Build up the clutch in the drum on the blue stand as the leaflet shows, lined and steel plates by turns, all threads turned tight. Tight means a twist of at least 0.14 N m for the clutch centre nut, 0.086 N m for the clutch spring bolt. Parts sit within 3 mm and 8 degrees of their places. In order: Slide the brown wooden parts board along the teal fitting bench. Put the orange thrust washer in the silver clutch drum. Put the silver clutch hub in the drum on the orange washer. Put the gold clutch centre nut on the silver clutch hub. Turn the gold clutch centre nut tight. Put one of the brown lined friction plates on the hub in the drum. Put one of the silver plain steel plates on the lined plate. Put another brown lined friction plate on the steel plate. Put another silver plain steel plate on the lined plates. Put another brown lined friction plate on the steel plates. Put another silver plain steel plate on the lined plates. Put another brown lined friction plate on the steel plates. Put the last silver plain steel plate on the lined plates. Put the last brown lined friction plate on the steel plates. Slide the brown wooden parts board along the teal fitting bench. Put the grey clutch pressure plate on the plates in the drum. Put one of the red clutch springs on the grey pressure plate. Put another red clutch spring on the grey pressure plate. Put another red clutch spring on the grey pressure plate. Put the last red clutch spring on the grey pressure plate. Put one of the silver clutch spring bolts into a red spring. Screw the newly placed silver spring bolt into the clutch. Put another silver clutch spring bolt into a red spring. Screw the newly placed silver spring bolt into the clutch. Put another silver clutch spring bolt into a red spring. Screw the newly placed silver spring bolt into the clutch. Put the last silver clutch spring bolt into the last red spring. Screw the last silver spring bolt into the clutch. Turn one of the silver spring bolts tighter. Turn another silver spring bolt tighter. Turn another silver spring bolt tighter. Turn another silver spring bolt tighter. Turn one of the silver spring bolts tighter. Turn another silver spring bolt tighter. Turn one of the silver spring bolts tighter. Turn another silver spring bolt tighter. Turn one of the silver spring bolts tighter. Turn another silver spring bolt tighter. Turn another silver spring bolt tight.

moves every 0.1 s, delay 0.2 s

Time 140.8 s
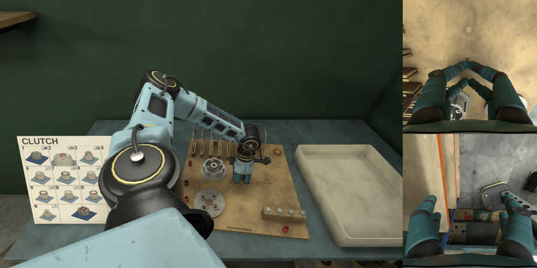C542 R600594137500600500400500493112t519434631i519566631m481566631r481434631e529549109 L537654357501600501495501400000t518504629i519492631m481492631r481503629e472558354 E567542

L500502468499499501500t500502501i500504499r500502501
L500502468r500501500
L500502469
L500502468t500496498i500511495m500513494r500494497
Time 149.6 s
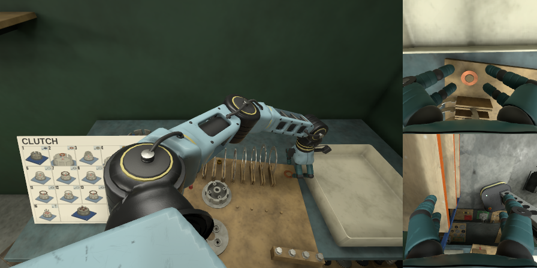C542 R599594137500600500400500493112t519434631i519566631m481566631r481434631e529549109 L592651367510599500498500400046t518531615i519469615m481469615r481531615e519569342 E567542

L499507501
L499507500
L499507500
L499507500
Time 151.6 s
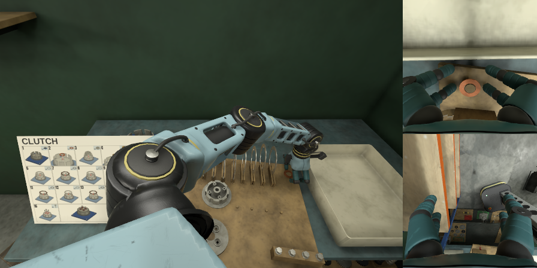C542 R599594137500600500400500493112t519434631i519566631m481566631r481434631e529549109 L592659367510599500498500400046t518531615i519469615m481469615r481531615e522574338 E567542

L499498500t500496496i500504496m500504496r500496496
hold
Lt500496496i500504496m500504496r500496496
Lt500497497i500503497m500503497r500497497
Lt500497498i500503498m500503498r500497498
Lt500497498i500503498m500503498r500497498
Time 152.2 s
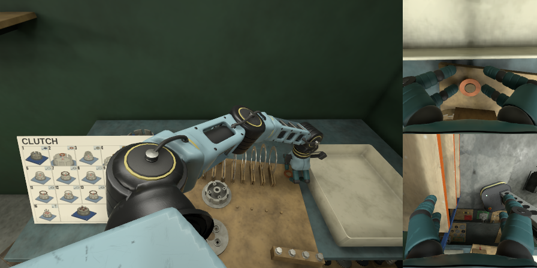C542 R599594137500600500400500493112t519434631i519566631m481566631r481434631e529549109 L592658367510599500498500400036t518526610i519474611m481474610r481526610e522573338 E567542

Lt500496499i500503498m500504499r500496499
Lt500495500i500503499m500504500r500496500
Lt500495500i500504500m500505500r500495500
Lt500495500i500505500m500501500r500499500
Lt500495500i500505500r500501500
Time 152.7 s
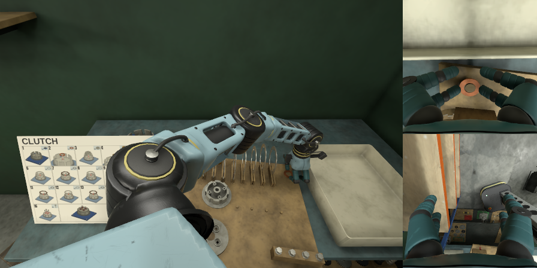C542 R599594137500600500400500493112t519434631i519566631m481566631r481434631e529549109 L592658367511599500498500400027t518520609i519477609m481478610r481522609e522573338 E567542

Lt500495500i500505500m500499500
Lt500495500i500505500m500499500r500501500
Lt500495500i500505500
Lt500495500i500505500
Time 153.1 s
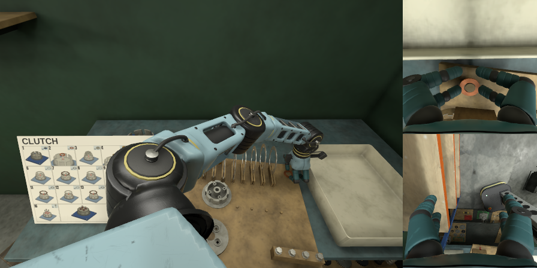C542 R599594137500600500400500493112t519434631i519566631m481566631r481434631e529549109 L592658367510599500498500400015t518514609i519483609m481478609r481522609e522573338 E567542

Lt500495500i500505500
Lt500495500i500505500
Lt500495500i500505500
Lt500496500i500505500
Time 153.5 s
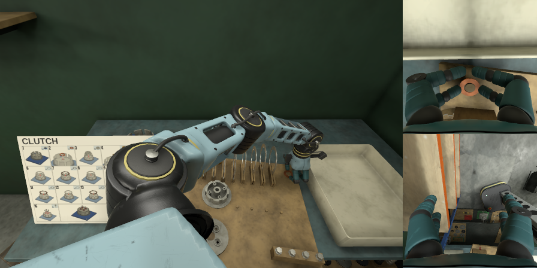C541 R599594137500600500400500493112t519434631i519566631m481566631r481434631e529549109 L592658367510599500498500400004t518508609i519488609m481478609r481522609e522573338 E567542

Lt500497500i500505500
Lt501500500i500503500
Lt500499499i500502498m500503499r500497499
hold
Lt500498499r500496499
Lt500498499i500502498
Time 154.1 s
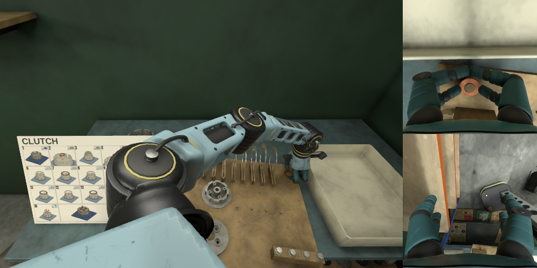C541 R599594137500600500400500493112t519434631i519566631m481566631r481434631e529549109 L592658367510599500498500400000t519505609i519492609m481479608r481521609e522573338 E567542

Lm500502499r500498499
hold
hold
hold
hold
hold
hold
hold
hold
hold
hold
Lt500499499i500501499
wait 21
L498488500
L498474500
L498455500
L496441500
L490433501499499500500
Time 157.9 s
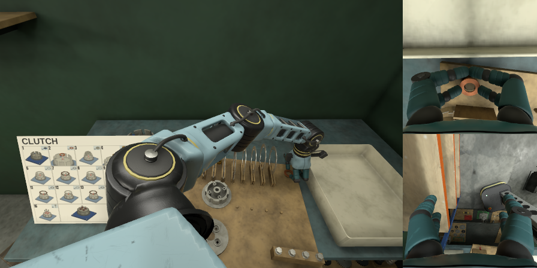C542 R599594137499600500400499493112t519434631i519566631m481566631r481434631e528549109 L592654367511599500498501400000t519505609i519492609m481479608r481521608e519569341 E567542

L482430504
L466436510499497501500m500501500
L449446516499495501500t500500501i500504500m500504501r500496501
L433463522499493501500
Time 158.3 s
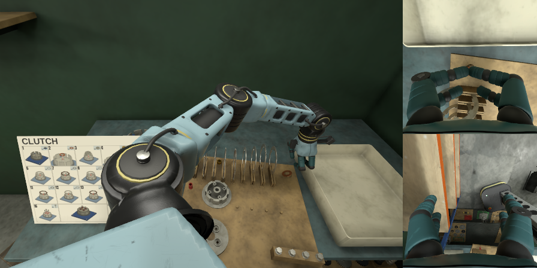C542 R599594137499600500400499493112t519434631i519566631m481566631r481434631e529549109 L589634368511599501499501400000t519505609i519492609m481481608r481519608e510559349 E567542

L421478526499492501500m500504501
L415489528499491501500t500499499m500504501r500496501
L413495529499491501500i500502499m500504501r500496501
L412498529499491501500m500505501r500495501
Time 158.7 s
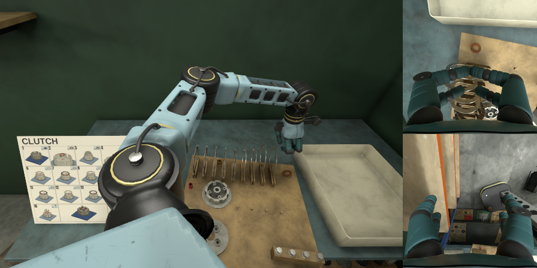C542 R599594137499600500400499493112t519434631i519566631m481566631r481434631e529549109 L570623374511599501506501400000t519506610i519493610m481485609r481516609e488555355 E567542

L411500529499491501500t500499499m500505500r500495500
L411500529499491501500m500505500r500495500
L410500528499491501500m500505500r500495500
L410500526499491501500m500505500r500495500e440505476
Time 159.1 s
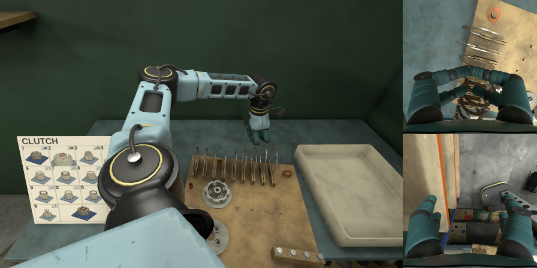C542 R599594137499600500400499493112t519434631i519566631m481566631r481434631e529549109 L544622383511599502516500401000t519506610i519493610m481490609r481511609e465555353 E567542

L409500524500491501500i500502498m500501499r500499499e443506474
L409500522500491501500t500498498i500503497m500502498r500498498e447507471
L409501520500491501500i500504497
L409501519500491501500
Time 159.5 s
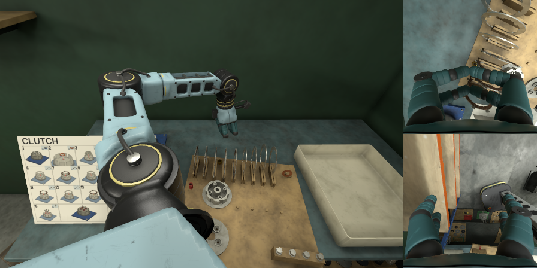C542 R600594137500600500400499493112t519434631i519566631m481566631r481434631e529549109 L517622392511599503525500403000t519506610i519493610m481493610r481507609e446557346 E567542

L408501518500491501500i500503498
L408500516500491501500e467505470
L408500515500491501500
L408499514500491501500t500499499
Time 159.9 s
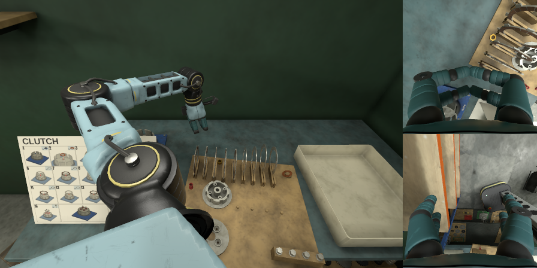C542 R600594137500600500400500493112t519434631i519566631m481566631r481434631e530549109 L489623398510599504534500406000t519506609i519494610m481493609r481507609e434558336 E567542

L408500514500491501500i500502498
L408500514500491501500e487503484
L410503514500491501500
L421517513500492500500
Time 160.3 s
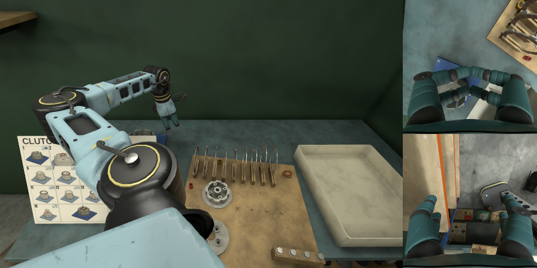C542 R600594137500600500400500493112t519434631i519566631m481566631r481434631e530549109 L461622402510599504543500410000t519506609i519493609m481493609r481507609e428558329 E567542

L435532511500494501500
L457539508501496501500t500499499i500502498
L476537505
L490526502
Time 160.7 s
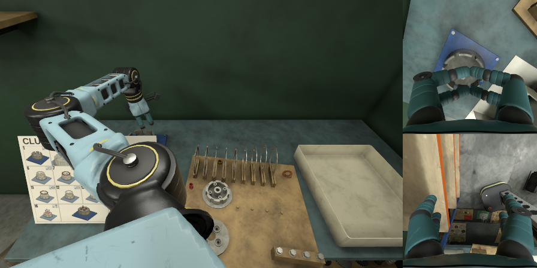C542 R600594137500600500400500493112t519434631i519566631m481566631r481434631e530549109 L436630406510599504550499414000t519506609i519493609m481493609r481507609e428561329 E567542

hold
hold
Lt500500499
hold
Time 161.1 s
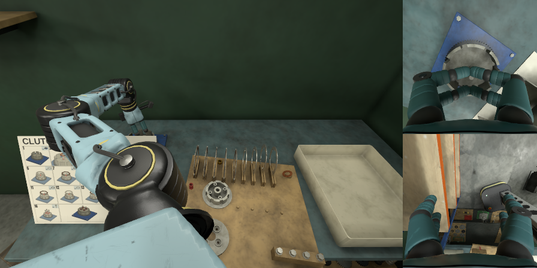C542 R600594137500600500400500493112t519434631i519566631m481566631r481434631e530549109 L433636407509599505551500414000t519506609i519493609m481493609r481507609e429563330 E567542

L500500500
L500498500i500501499
L501488500t500505501i500496500m500497500r500503500e498499498
L506477498t500515502i500485502m500488502r500512502e495495495
L522469494499503500500t500519502i500479502m500482502r500518502e494491495
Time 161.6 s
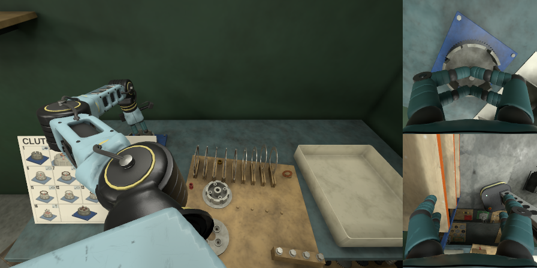C542 R600594137500600500400500493112t519434631i519566631m481566631r481434631e530549109 L433636407509599506551500414000t519508609i519493609m481493609r481507609e429563329 E567542

L542468489498507500500t500517500m500484501r500516501e494489493
L562476485498510499500t500509500m500489500e497490498
L576485482497512499500i500496500e501495501
L583493479497514498500t500501500r500502500
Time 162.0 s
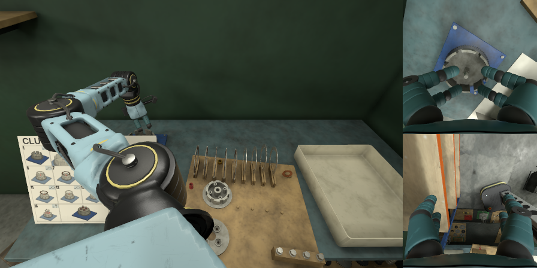C542 R600594137500600500400500493112t519434631i519566631m481566631r481434631e530549109 L443627405509599504547499412036t519526610i519474611m481476610r481524610e427560328 E567542

L586498478497514498500
L587499478497515498500i500500499
L588500477497515498500e520501522
L589500477497514497500t500500501
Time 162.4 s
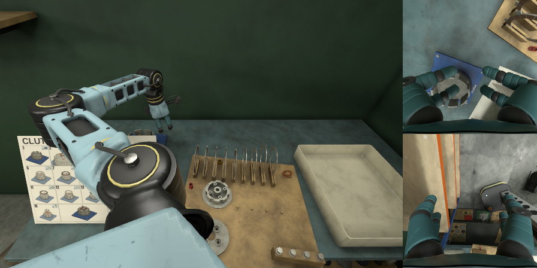C542 R600594137500600500400500493112t519434631i519566631m481566631r481434631e530549109 L468625399510599500533497406036t519526610i519474611m481474610r481525610e429559331 E567542

L589500477497514497500t500500501
L588499477497514497500t500500501
L588500477497515497500t500500499
L588500476497515497500t500500499
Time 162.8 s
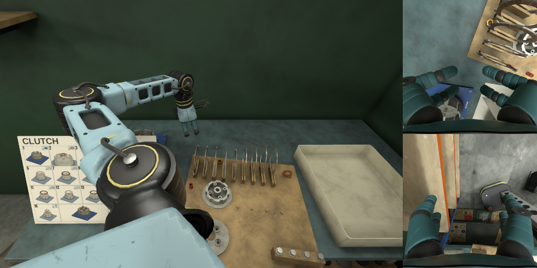C542 R600594137500600500400500493112t519434631i519566631m481566631r481434631e530549109 L499625391512599495517493402035t519526611i519474610m481474610r481525610e437559339 E567542

L588500475497514496500
L587499475498514496500
L587499475498514496500
L587499475498514496500
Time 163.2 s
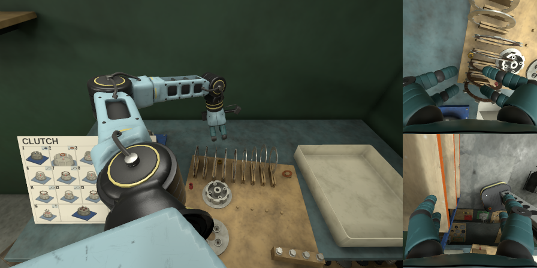C542 R600594137500600500400500493112t519434631i519566631m481566631r481434631e529549109 L522625385514599491503490401035t519526610i519474610m481474610r481525610e452557348 E567542

L587499475498514496500
Re499500500 L587500474498514495500e572494511
L587500474498514495500
L587500475499514495500
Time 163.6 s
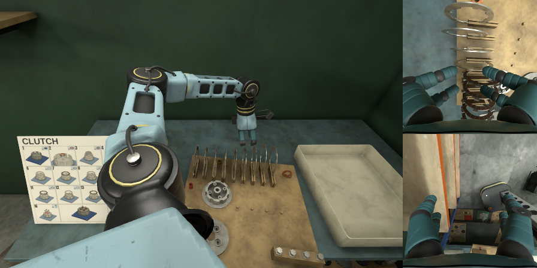C542 R600594137500600500400500493112t519434631i519566631m481566631r481434631e529550109 L549625378515598486488488401035t519526610i519474610m481474610r481525610e472555354 E567542

L586503475499514495500
L582515476499513495500
L574531478499512495500
L557549483500509496500
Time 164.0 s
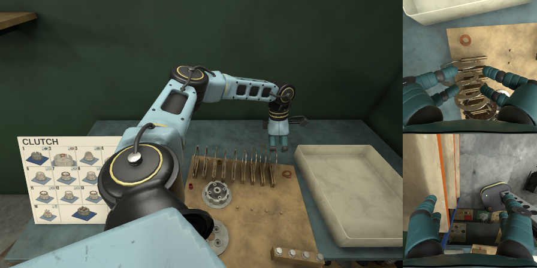C542 R599595137500600500400500493112t519434631i519566631m481566631r481434631e529550109 L575627371516597482473486405035t519526610i519474610m481474610r481525610e496556353 E567542

L538560488
L521558493501503497500
L509547497
L502530499
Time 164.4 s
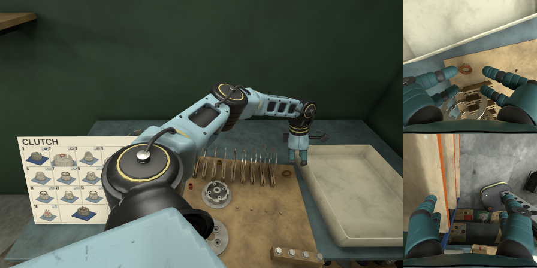C542 R599595137500600500400500493112t519434631i519566631m481566631r481434631e528550109 L590643366517596479465486407035t519526610i519474610m481474610r481525610e515566345 E567542

L500516500
hold
hold
hold
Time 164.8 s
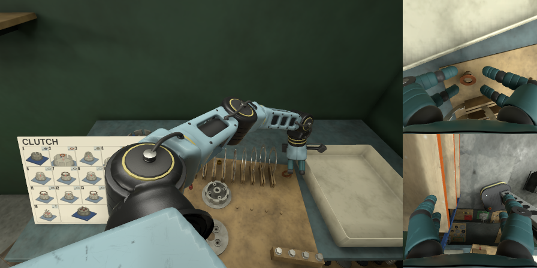C542 R599595137500600500400500493112t519434631i519566631m481566631r481434631e529550109 L591650366518596479465487407035t519526610i519474610m481474610r481525610e518570342 E567542

hold
L499500500
L498502500501502499500
L498504500502504499500
L498506499503506498500
L498507499503507497500
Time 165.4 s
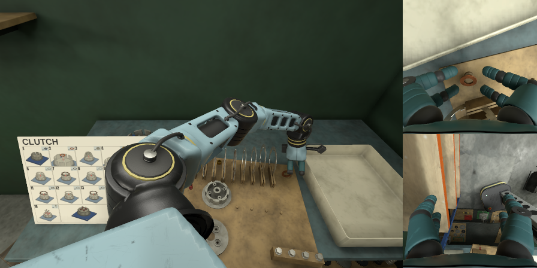C542 R599595137500600500400500493112t519434631i519566631m481566631r481434631e529550109 L591651366519596480464488408035t519526610i519474610m481474610r481525610e518571342 E567542

L497507499503507497500
L497507499503507497500
L497507499503507497500
L498507499503506498500
